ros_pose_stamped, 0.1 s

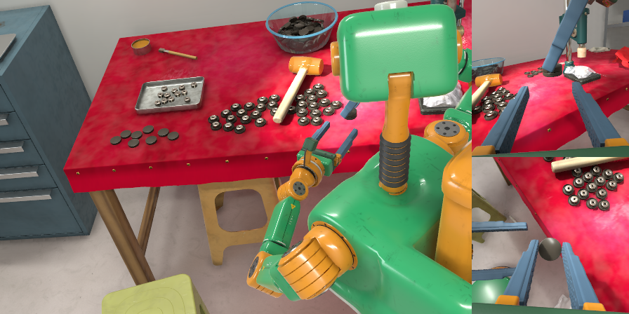R 374 -283 155, 49 5 -87, 12 -99 1, 33. L 369 -236 119, 25 -97 -1, -97 -25 0, 61. Camera -294 502 960, 63 -41 -66, -65 -74 -16
right_pose: {position: {x: 0.3744, y: -0.2830, z: 0.1554}, orientation: {x: -0.965, y: -0.058, z: -0.257, w: 0.012}}
right_gripper: {position: 0.0329}
left_pose: {position: {x: 0.3693, y: -0.2358, z: 0.1193}, orientation: {x: 0.562, y: -0.437, z: 0.556, w: 0.429}}
left_gripper: {position: 0.0613}

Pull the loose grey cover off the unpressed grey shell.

right_pose: {position: {x: 0.3744, y: -0.2831, z: 0.1551}, orientation: {x: -0.965, y: -0.056, z: -0.255, w: 0.012}}
right_gripper: {position: 0.0251}
left_pose: {position: {x: 0.3691, y: -0.2351, z: 0.1194}, orientation: {x: 0.563, y: -0.436, z: 0.557, w: 0.427}}
